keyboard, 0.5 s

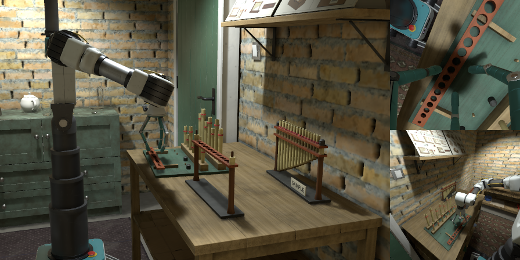R -166 462 1837, 0 100 0, 97 0 25, 56, tips 0 -35 199, 30 17 200, -30 17 199. Base. Camera 1333, 0 20 98, 100 -1 0

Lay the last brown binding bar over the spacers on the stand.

> f9
